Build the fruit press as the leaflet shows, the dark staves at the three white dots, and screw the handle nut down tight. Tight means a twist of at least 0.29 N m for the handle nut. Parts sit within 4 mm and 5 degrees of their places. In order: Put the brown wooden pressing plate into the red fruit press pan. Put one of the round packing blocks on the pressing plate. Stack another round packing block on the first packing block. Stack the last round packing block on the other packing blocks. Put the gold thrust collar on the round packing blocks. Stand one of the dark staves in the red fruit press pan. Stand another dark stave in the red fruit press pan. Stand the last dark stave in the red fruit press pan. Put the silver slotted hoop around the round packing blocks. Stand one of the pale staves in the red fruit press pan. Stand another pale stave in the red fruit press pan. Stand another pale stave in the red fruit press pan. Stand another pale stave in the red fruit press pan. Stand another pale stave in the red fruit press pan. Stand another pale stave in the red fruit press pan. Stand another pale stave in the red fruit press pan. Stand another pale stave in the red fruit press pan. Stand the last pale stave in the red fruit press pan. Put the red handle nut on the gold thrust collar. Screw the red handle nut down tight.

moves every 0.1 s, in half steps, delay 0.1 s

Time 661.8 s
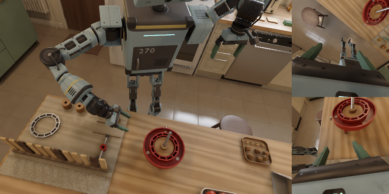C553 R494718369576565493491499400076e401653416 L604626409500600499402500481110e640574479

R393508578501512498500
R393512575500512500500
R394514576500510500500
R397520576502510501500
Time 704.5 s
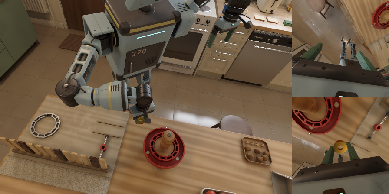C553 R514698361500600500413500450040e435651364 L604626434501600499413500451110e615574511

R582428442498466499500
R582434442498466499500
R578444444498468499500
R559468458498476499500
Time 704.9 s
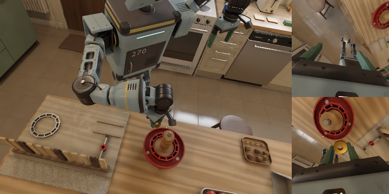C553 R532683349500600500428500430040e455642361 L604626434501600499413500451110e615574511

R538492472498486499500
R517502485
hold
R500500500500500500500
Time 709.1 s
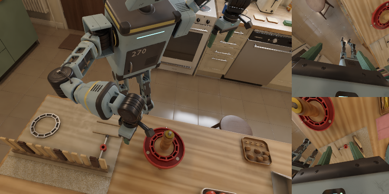C553 R497674327501600500461500408056e431635364 L604626434500600499413500451110e615574511

R392554471500482500500
R395558471500482500500
R400564474500482500500
R412566477500482500500
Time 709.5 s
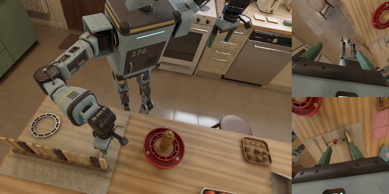C553 R473686320501600500474500403056e416640370 L604626434500600499413500451110e615574511

R439556484499488502500
R463542490
R483522496
R496508499500500500500
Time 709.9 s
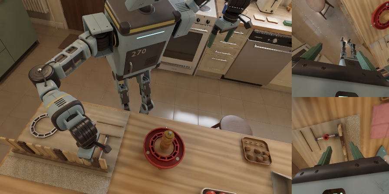C553 R459698317500600500483500401056e409643374 L604626434500600499413500451110e615574511

hold
hold
hold
R496518495500502500474
R493536493
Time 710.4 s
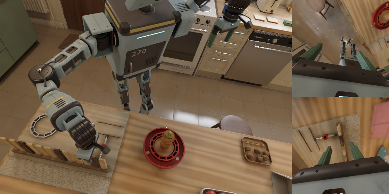C553 R459699316501600500483500401056e409644375 L604626434500600499413500451110e615574511

R494548494
R498544499
R500528500
hold
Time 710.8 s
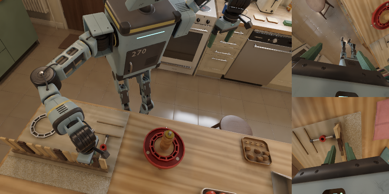C553 R458707315501600500482500402030e409646375 L604626434500600499413500451110e615574511

hold
hold
R500500500500500500470
hold
hold
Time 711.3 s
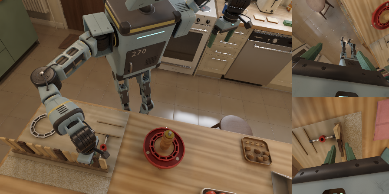C553 R458709315501600500482500402022e409647375 L604626434500600499413500451110e615574511

hold
hold
hold
R500496500
R500478500
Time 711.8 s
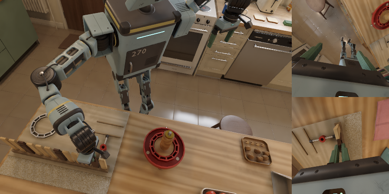C553 R458709315501600500482500402009e409647375 L604626434500600499413500451110e615574511

R502454501
R506430513
R511416527
R527400532
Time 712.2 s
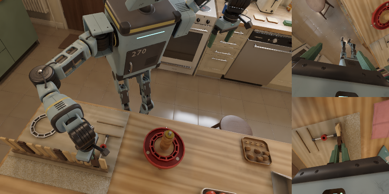C553 R458700316501600500482500402009e408644375 L604626434500600499413500451110e615574511

R541392532500496500500
R559394523500488500500
R576404512502482501500e555464467
R594418500502478501500
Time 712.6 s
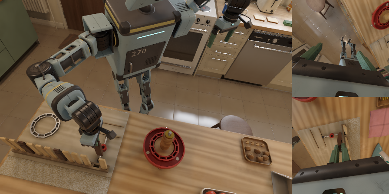C553 R466677323501600499486499401009e410639374 L604626434500600499413500451110e615574511

R605432490500476500500
R614450484500472500500e601462464
R619462480500468500500e608458471
R621478480498466499500e615468478
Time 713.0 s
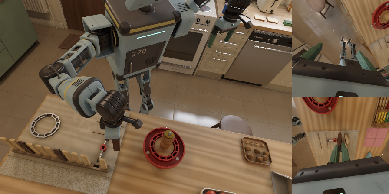C553 R488662322500600500505500400009e429631365 L604626434500600499413500451110e615574511

R625492482498466499500
R625506485498464499500
R625520489499462502500
R625528496497462501500
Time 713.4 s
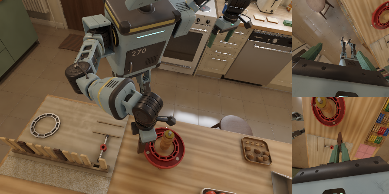C553 R515660318500600501530501405009e456626363 L604626434500600499413500451110e615573511

R621538506498460499500
R614550516498458499500
R606560525498460499500
R595568534498460499500
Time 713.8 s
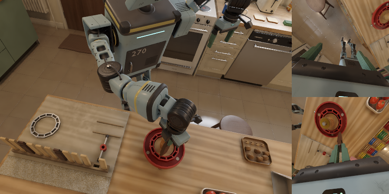C553 R541667320500600501557500418009e482627368 L604626434500600499413500451110e615573511

R581572541500464500500
R553560533500476500500
R528544523500488500500
R509524511
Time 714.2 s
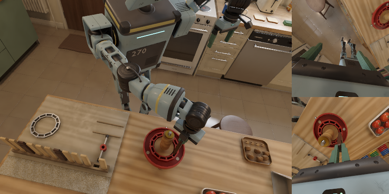C553 R558681328500600500575500434009e497634374 L604627434500600499413500451110e615573511

hold
hold
hold
hold
R500514500
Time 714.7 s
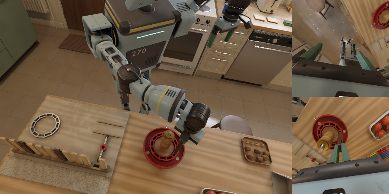C553 R559684329500600500577500436009e497635374 L604626434500600499413500451110e615573511

R501528498
R501530498500502500500
R500522500
R500518500
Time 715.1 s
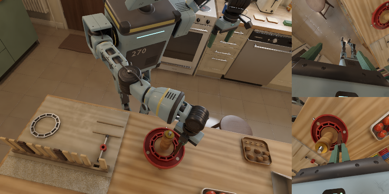C553 R559689329500600500576500435009e497638374 L604627434500600499413500451110e615573511

R500520500
R500524500
R500528500
R500524500
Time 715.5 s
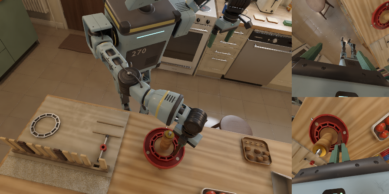C553 R559693329500600500576500435009e497640374 L604626434500600499413500451110e615573511

R500518500
hold
hold
R500506500
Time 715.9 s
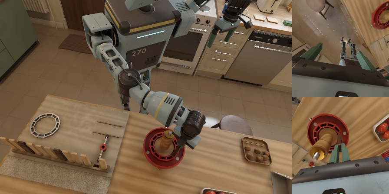C553 R559697329501600500576500435009e497642374 L604626434500600499413500451110e615573511

hold
R500506500500500500521
hold
hold
hold
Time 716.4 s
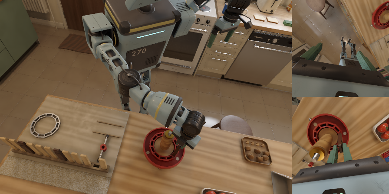C553 R559698329500600500576500435024e496642374 L604627434500600499413500451110e615573511

R500494500
R499476502
R496454499
R475434491500504500500
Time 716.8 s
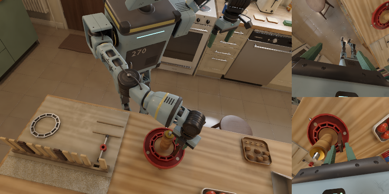C553 R559696329500600500576500435030e496641373 L604626434500600499413500451110e615573511

R449426483500510500500
R416438475500518500500
R390458470502524501500
R376478470503528499500
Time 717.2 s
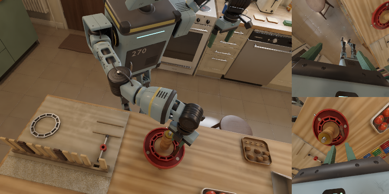C553 R549681326501600499571499430030e484634368 L604626434500600499413500451110e615573511

R373490474501530498500
R373502481502528501500
R371506484502528501500
R372510487502528501500
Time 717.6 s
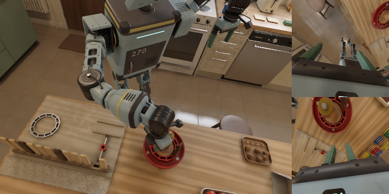C553 R521678320501600500555499416030e458634362 L604626434500600499413500451110e615573511

R371512489500528500500
R371516491500526500500
R372520494502526501500
R374522498502526501500
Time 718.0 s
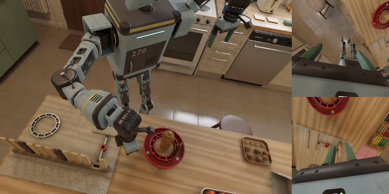C553 R494681317501600499536499407030e433637364 L604626434500600499413500451110e615573511

R375522501500526500500
R372524504500526500500
R373526507500526500500
R375530511502526501500
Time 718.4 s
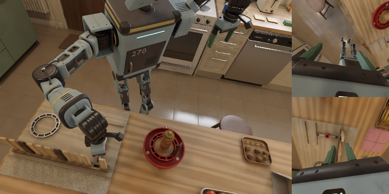C553 R466686317501600499517499401030e413639372 L604626434500600499413500451110e615573511

R374532513502526501500
R376534516500526500500
R378536517500524500500
R383540521500524500500
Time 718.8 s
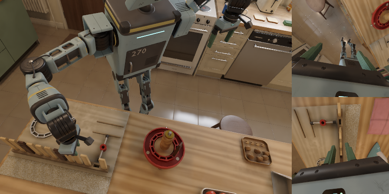C553 R442692318500600500500500400030e397641383 L604626434500600499413500451110e615573511

R395542521500522500500
R427544516500514500500
R460542510500506500500
R485538504
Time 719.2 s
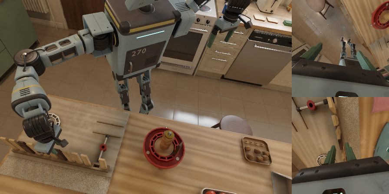C553 R418702323501600500483500402030e388640393 L604626434500600499413500451110e615573511

R497534501
R500520500
R500506500
hold
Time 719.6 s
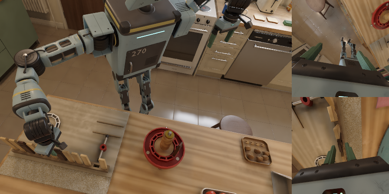C553 R416709323501600500482500402030e388641394 L604626434500600499413500451110e615573511

hold
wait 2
R500500500500500500470
hold
hold
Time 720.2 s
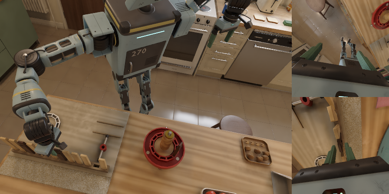C553 R416708323501600500482500402021e388641394 L604626434500600499413500451110e615573511

hold
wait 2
R500498500
R500480500
R502460501
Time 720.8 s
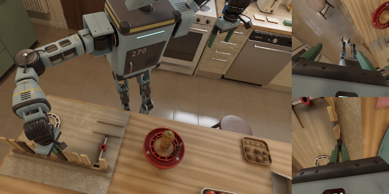C553 R416708323501600500482500402009e388641394 L604626434500600499413500451110e615573511

R504450512
R511446527
R532438545500504500500
R555432558500510500500
